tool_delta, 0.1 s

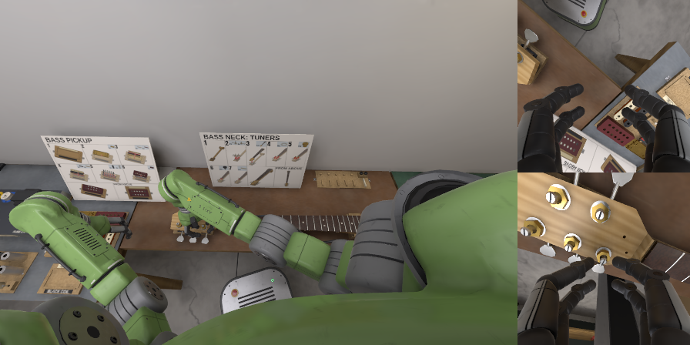R -212 714 208, 8 98 -19, 93 0 37, 23, tips 18 -20 147, 18 20 147, -18 19 146, -18 -20 146. L -491 660 156, 0 100 0, -78 0 -63, 55, tips 19 36 147, 18 -36 147, -18 -36 147, -18 35 147. Base. Head -16 57. Camera 795, 0 84 54, 100 0 0

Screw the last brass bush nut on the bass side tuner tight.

R502508500488500443501t500500500i500500500m500500500 L500500500500500500499i500500500m500500500r500500500 B500500500
